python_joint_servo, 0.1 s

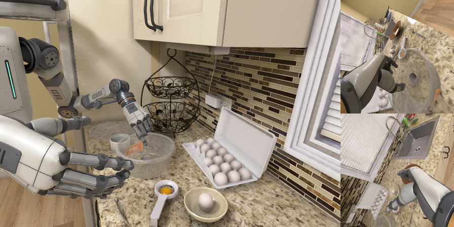R joints 29 19 1 117 -132 82 -97, 513 -95 320, 26 92 -28, 88 -35 -34, 96, tips 15 -12 123, 21 106 124, 4 106 125, -13 107 122, -28 104 102. L joints -18 28 29 127 59 -74 -53, 370 291 115, 33 14 -93, -69 71 -14, 35, tips 15 -12 125, 15 -82 125, 6 -44 74, -10 -40 66, -22 -39 60. Torso joints 720. Camera 710 -327 477, -33 88 -34, 93 36 3
right.servo_j([0.506, 0.325, 0.009, 2.045, -2.299, 1.428, -1.686])
right.gripper.move(0.096)
right.move_thumb(0.015, -0.012, 0.123)
right.move_index(0.021, 0.106, 0.124)
right.move_middle(0.004, 0.106, 0.125)
right.move_ring(-0.013, 0.107, 0.122)
right.move_little(-0.028, 0.104, 0.102)
left.servo_j([-0.307, 0.484, 0.501, 2.213, 1.032, -1.290, -0.920])
left.gripper.move(0.035)
left.move_thumb(0.015, -0.012, 0.125)
left.move_index(0.015, -0.082, 0.125)
left.move_middle(0.006, -0.044, 0.074)
left.move_ring(-0.010, -0.040, 0.066)
left.move_little(-0.022, -0.039, 0.060)
torso.move(0.720)

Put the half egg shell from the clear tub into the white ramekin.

left.servo_j([-0.282, 0.474, 0.402, 2.111, 0.941, -1.228, -0.954])
left.gripper.move(0.036)
left.move_little(-0.021, -0.039, 0.060)
